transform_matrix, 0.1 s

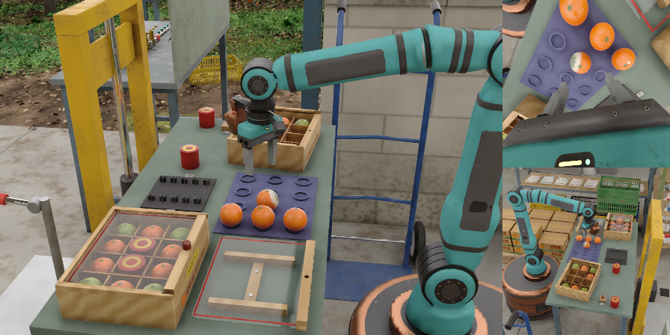R 546 69 939, 1 -1 -100, 51 86 0, 68. Base. Camera 225 1265 1570, 25 -85 -46, -96 -27 -2
matrix: -0.859 0.512 0.007 0.546 0.512 0.859 -0.009 0.069 -0.010 -0.004 -1.000 0.939; gripper: 0.068
base: 0.000 0.000 0.000

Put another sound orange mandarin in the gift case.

matrix: -0.859 0.512 0.004 0.527 0.512 0.859 0.001 0.127 -0.003 0.002 -1.000 0.919
